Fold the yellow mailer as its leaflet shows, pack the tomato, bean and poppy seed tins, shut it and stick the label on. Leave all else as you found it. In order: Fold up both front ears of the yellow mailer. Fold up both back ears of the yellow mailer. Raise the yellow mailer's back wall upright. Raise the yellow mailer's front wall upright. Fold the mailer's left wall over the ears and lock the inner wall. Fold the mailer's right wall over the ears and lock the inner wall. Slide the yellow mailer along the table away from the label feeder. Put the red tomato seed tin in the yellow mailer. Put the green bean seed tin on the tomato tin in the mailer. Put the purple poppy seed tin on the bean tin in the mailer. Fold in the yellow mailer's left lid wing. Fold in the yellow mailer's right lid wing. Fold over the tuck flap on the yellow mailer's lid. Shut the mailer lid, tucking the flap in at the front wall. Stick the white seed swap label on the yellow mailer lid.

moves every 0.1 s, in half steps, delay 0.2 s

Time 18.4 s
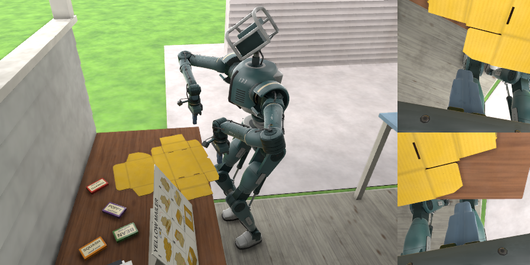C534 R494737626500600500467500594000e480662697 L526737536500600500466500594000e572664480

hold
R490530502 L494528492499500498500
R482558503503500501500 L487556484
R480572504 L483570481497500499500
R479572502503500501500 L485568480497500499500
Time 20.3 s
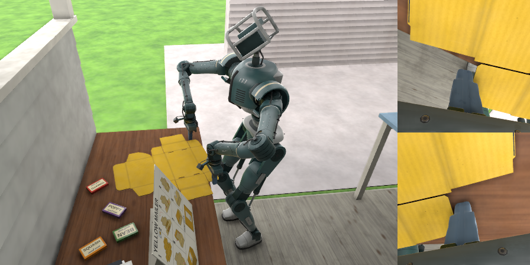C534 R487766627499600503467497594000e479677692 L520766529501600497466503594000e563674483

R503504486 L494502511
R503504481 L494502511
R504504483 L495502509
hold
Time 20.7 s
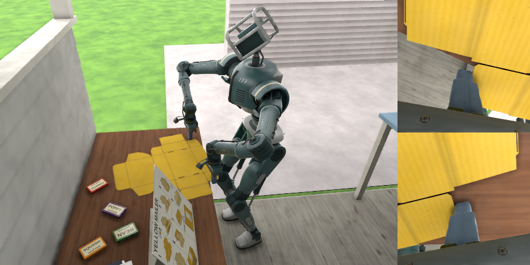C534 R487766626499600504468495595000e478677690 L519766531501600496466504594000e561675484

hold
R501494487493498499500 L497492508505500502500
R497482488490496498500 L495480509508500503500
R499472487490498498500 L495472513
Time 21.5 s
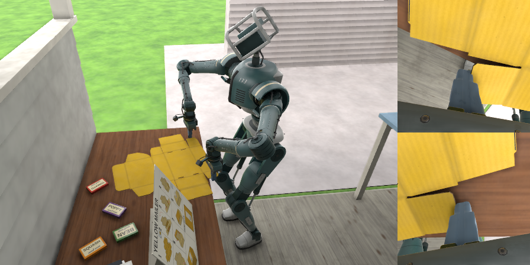C534 R487760625499600502467498594000e478674692 L518760532500600499465501594000e563673483

R505476482495498498500 L495478518
R500486496489498496500 L499488503510502502500
R495500513485500496500 L506498489515502504500
R493518520482500495500 L509516481518500505500
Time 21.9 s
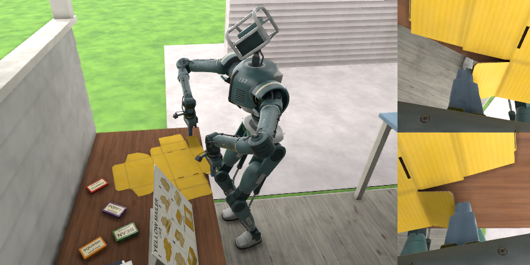C534 R487756623501600499466501594000e478672693 L518756534499600501466499594000e564671482

R495532518482500495500 L508532483518500505500
R494542511482500495500 L505544487518500505500
R498542505482500495500 L502544495518500505500
R501526493487500495500 L497528508513500505500
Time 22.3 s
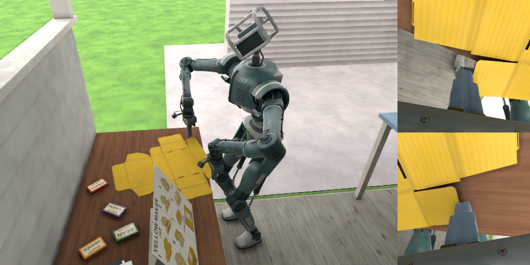C534 R486762626505599486467514593000e483675702 L519761530495599513466486593000e573672480

R507506482489500496500 L493506520511500504500e496498500
R507482475487500495500 L491482524513500505500
R509468476482500495500 L492468523516500506500
R511460469482500495500 L491462530518500505500
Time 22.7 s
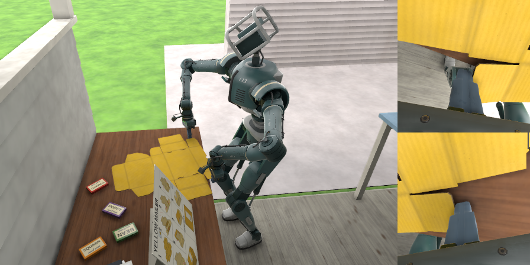C534 R487764625508597478467523592000e485677704 L518764532492597522467476591000e574673480

R513464464487500495500e495486498 L489466535515500504500
R516470461489500496500 L489472540510502502500
R513476464 L487476536
R515478463 L486478539503500501500
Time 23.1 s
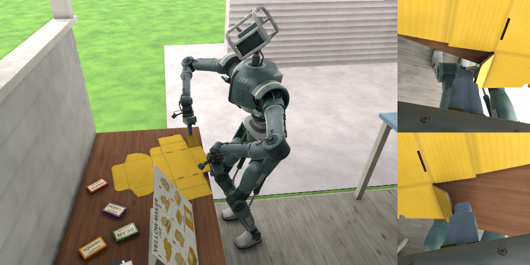C534 R489757618511594469468533589000e484674705 L516756538489594531468467589000e576672480

R515482459 L485482541
R516490452 L483492547
R517500449 L481500552
R517516449 L481514552e443514518
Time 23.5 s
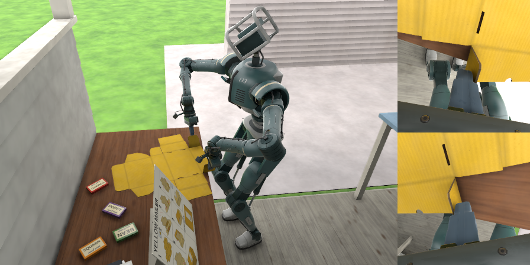C534 R492753610511594468468534589000e481675698 L513753547488594532468466588000e569672481

R518526451 L483524547e445514519
R515536459 L486534539
R511540469 L489540531
R507540482 L492540521
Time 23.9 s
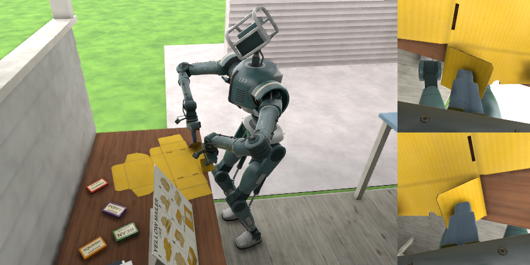C534 R496757599511594468468534589000e478680687 L509757557489594532468466588000e558676485

R502534490 L497534512
R500520496 L498520505
hold
L501514502500500500500
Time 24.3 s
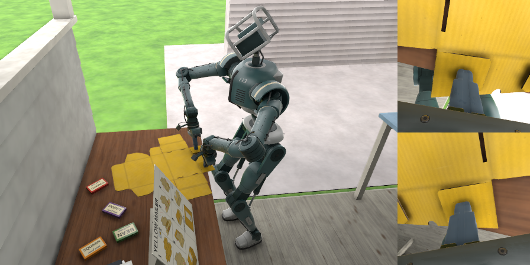C534 R497764597511594468468534589000e478684683 L508762560488594532468466588000e555679487

hold
hold
R495476493503498501500e492478491 L493486505498500496500
R492444491507498501500 L488456507494500496500
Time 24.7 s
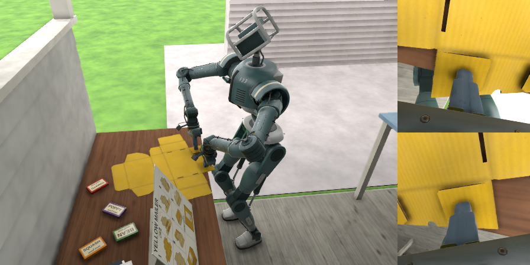C534 R497764597511594468468534589000e478684683 L508762560488594532468466588000e555679487

R487416501513498505500 L488426498488500497500
R481414517518500507500 L497416482485500496500
R454428529518500507500 L485424461482500495500e496446495
R422452531518500505500 L467444443482500493500
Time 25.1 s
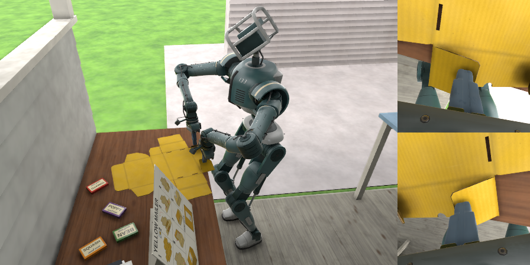C534 R494749597508597476467525591000e475674681 L507750559491596525467474590000e552673487

R401474534515500504500 L446466430484500494500
R394492533512500503500e502482514 L434486424487500495500
R393510535511500504500e501488508 L432508418489500496500
R394522537509500505500 L434520417489500496500
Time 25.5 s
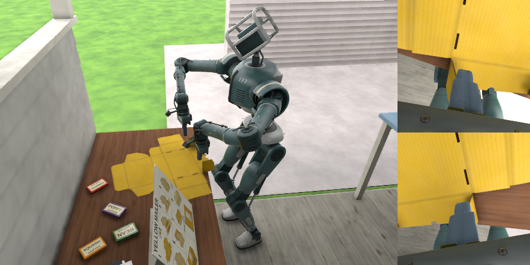C534 R475742604505599487466514593000e475667684 L497741545495599514466485593000e551666487

R396528536509500505500 L437530418489500496500
R397532538509500505500 L437532420489500496500
R396530536509500505500 L437532420490500498500
R398532535511500504500 L438532422490500498500e465510524
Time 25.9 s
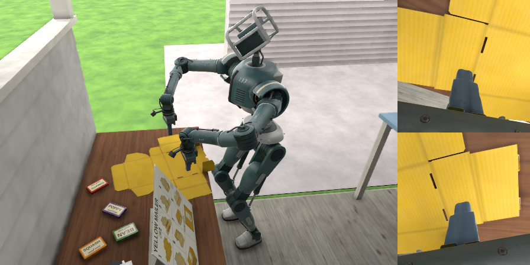C534 R453748612502600494466507594000e475668684 L483746528498600507465493594000e546668490

R406538530511500504500 L441540429490500498500
R420548521509500505500 L447550442490500498500
R444558511507500506500 L462558462490500498500
R465558500506500504500 L473556479493500499500
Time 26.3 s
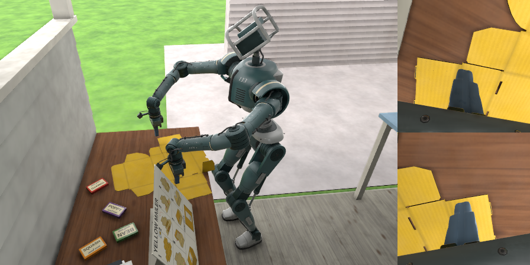C534 R434756619501600501466500594000e474673676 L471755513501600500465500594000e538672496

R483548496 L488546492496500500500
R496532495 L496532500
R501516493 L495516513
R504506489 L491510524
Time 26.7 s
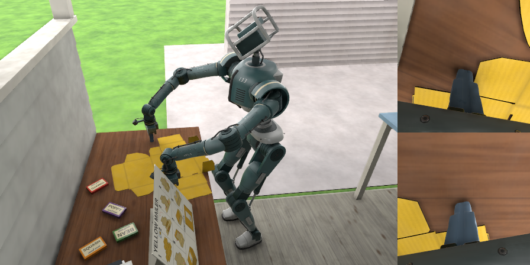C534 R429766619499600503466497594000e475680669 L468764510502600497465504594000e534678501

R504504485 L488510533
R504504485 L485510541
R503504488e496494491 L486510543
Re498494496 L486510543e483502516
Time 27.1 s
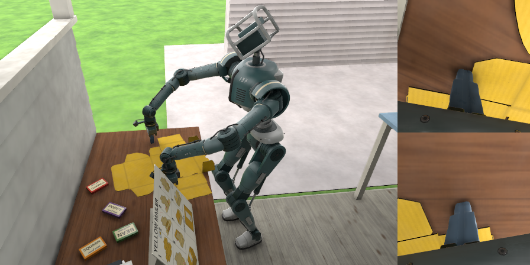C534 R430766617499600504466496594000e475680668 L466764513502600495464505593000e532678502

L488510542
L489510544
L491510534
L493510529
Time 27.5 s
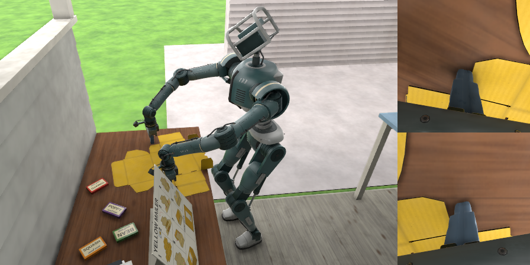C534 R430766616499600503466496594000e474679667 L464764519501600495464505593000e529678505

L495512524
L495512524
hold
hold
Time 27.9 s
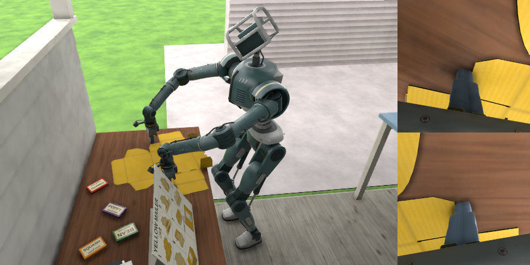C534 R430766616499600503466496594000e474679667 L463764521501600495464505593000e528678507

hold
R507494497497502499500 L497500514507504501500
R513484494495504498500 L497490512510506502500
R515474489493504499500 L496476511
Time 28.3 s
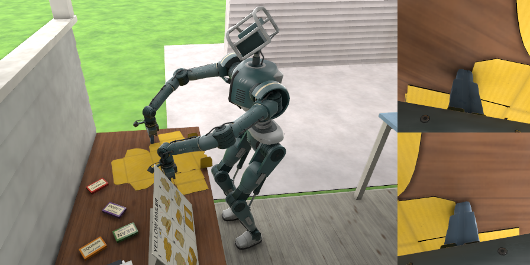C534 R431766617499600503466496594000e474679668 L463764522501600496465504594000e528678506

R513470486495502498500 L496468511508504503500
R510470483 L496468515505502502500
R507472482 L493470518
R509472481 L492470521
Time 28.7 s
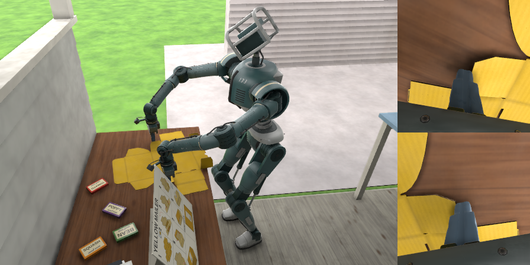C534 R432761616500600502468498595000e474676671 L463759522500600499468501595000e529676504

R507478482496500500500 L493476520
R502488495490500498500 L499486507510500502500
R496502511484500494500 L504500489516500506500
R493520520482500493500 L507520482518500507500e525512476
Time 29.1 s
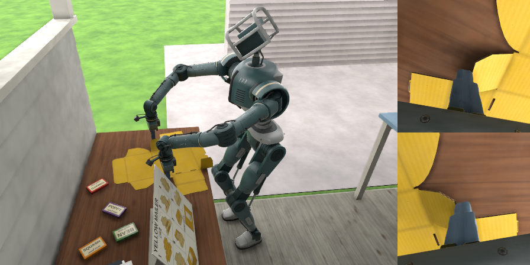C534 R433756614500600499469501595000e474674672 L462754524500600501468499595000e530674504

R493532520482500495500 L507534482518500505500e518520486
R497542512482500495500 L506544489518500505500
R496542506483500496500 L502542495518500505500
R501528493488500497500 L498528510515500504500
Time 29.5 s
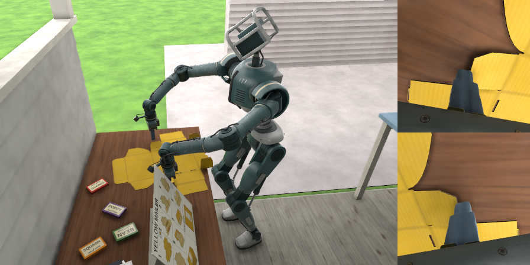C534 R432762618505599486469515594000e475679678 L463760520495599513468486594000e534678500

R505504481489500496500 L493506520512500503500
R509482475487500495500 L491482525513500505500
R509466475482498495500e501490513 L491466525516500506500
R513462468482498495500e497486508 L489462531516500506500
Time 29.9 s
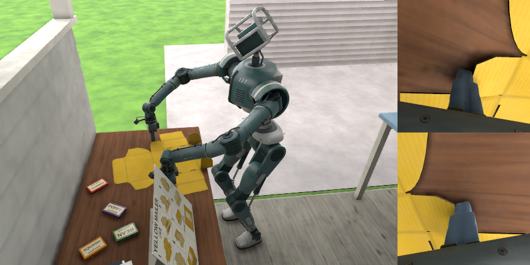C534 R432764616508597478470524592000e476682679 L463762522492597523468476592000e536681500

R515466463487498495500e499490503 L487466536513500505500
R518474460492498497500 L485474541510500502500
R514478461495500498500 L486476539
R514478461 L488478538503500501500
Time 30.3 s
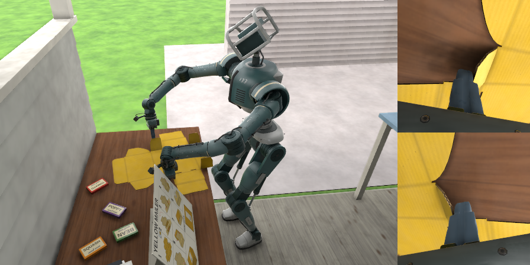C534 R435757609511594469470533590000e476680680 L460755529489594531470467589000e536680499

R513482460 L487482540
R515490454 L483492547
R518500446 L482500554e472496525
R519514448 L484514553
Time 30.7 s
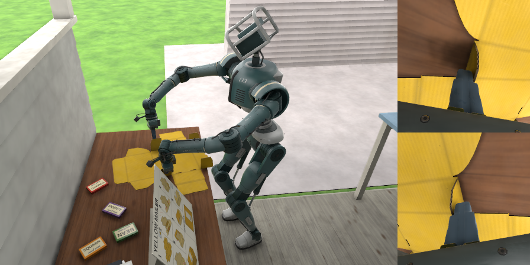C534 R438753601511594468471534589000e475679676 L457751537489594533470466589000e533679501

R516524452 L484526548
R513534460 L486536539
R510540467e504516463 L489540531
R507540480 L493540520
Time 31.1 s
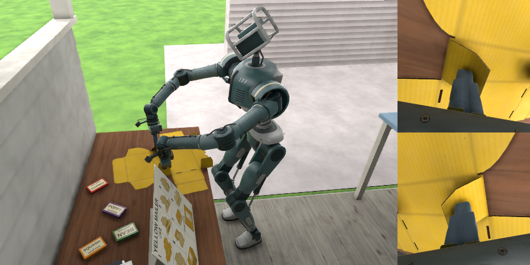C534 R441758591511594467471534589000e475682668 L454756548489594533470465589000e528681508

R502536490 L497536512
R501522497 L500522504
L500508500
R500506500
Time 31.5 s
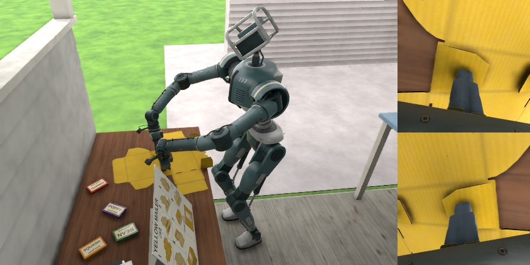C534 R442764588511594467470535589000e476685664 L453762550489594533470465589000e526684511

hold
R502502499502500499520 L501502502499500498530
R507476501504502500500 L501476506495502498500
R512448503508504503500 L503448507492506497500
R509424511513504505500 L506420498487504495500
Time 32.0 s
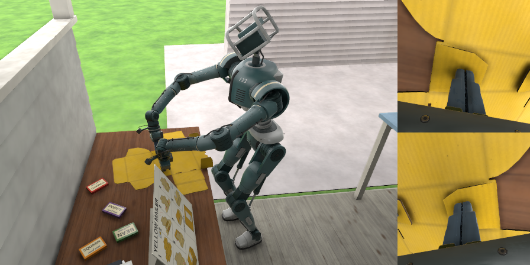C534 R443762587511594469471533590009e476684664 L453760551490594531470467589010e526683511

R502420521519500505506 L510416483482502488500e488438497
R496432532527500506500 L512432473480502478500
R497454543532500508500e494446496 L517454473483504470500
R497488545533500510500e497462488 L518474477487504464500
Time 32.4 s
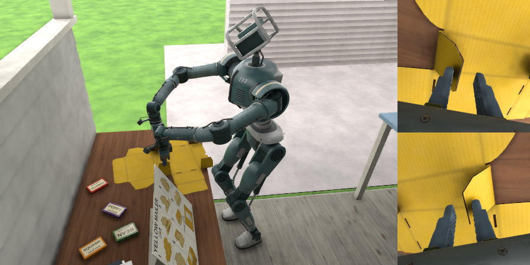C534 R443747591506598481471520594024e473673666 L455744549498598521470480593030e523672511

R500516539528500510500 L518486477490504463500
R501544523517500504500 L522502480491504465500
R501560508506500499497 L525514483493502468500
R498558501500500500500 L521526493494502481500
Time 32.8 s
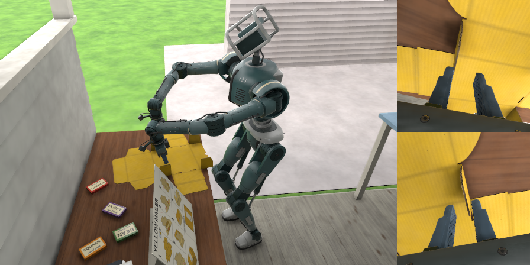C534 R443748599500600500471500596024e473669664 L459741544524596513469495595030e517671521

R500546500498500501479 L518536501
R500526500 L517542504499500498500
L514542503
L508528503
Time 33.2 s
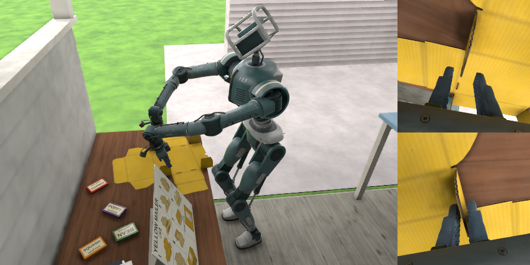C534 R443758599500600500471500596003e474675662 L463748543533594510470500595030e516676525

hold
hold
hold
R503500503496500515500
R508500503493500529500e496476537
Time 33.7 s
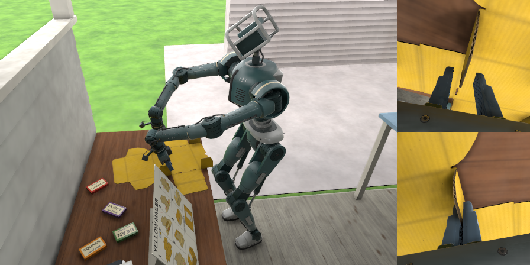C534 R443758599500600500471500596002e474675662 L464752544533594510470500595030e517678525

R511502506490500537500
R511504506490500537500
R514506507489500535500
R514508507489500535500 L500502500500500500490
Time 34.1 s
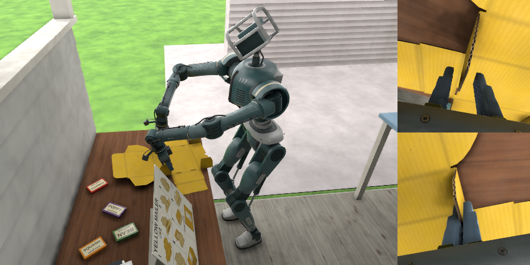C534 R444757600480598494471500596002e473670670 L464751544533594510470500595030e517678524

R514510507489500535500
R514512507489500535500e503514512
R514514507491498534500
R514516507492498532500
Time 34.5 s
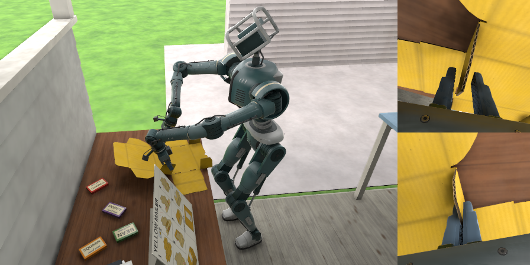C534 R446756600454588486471500596002e474671674 L465752544533594510470500595020e517678524

R511516504495500519500
R506516504 L498500501500500500480
hold
hold
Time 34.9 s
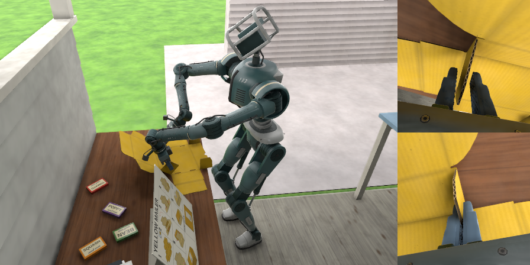C534 R448756601437576481471500596002e474675675 L465752544533594510470500595020e517678524

hold
L499500498
hold
hold
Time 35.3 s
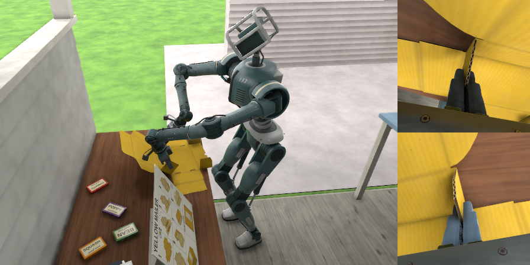C534 R448756601437576481471500596002e474675675 L464751544532594511470500595002e517678524

R503516503501498497538
hold
hold
hold
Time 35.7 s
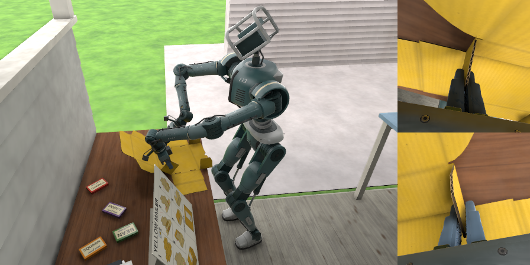C534 R449758601438576481470500595017e474676675 L464751544533594511469500595002e517678524

hold
hold
hold
hold
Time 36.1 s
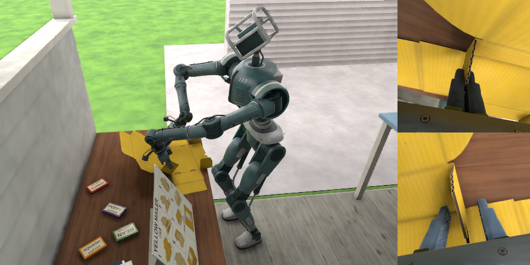C534 R449758601438576481470500595040e474676675 L464751544533594511470500595002e517678524

R511484504
R530456509500502500500
R550444515499502503500e499472518 L502504499496500511500
R566456522498502510500e500486511 L509508501491502524500
R579480527497500519500e502516504 L513510501488502533500e533468431
